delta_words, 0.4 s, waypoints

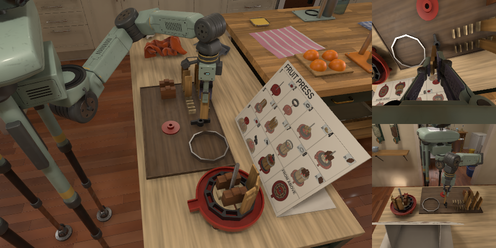R 70 544 674, 0 100 -3, 10 3 99, 11. Base. Camera 702, 0 71 70, 100 0 0

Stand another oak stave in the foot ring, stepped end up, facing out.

R right 57 up 13 near 142 tipnear 5 cw 18 close 11 B500500500
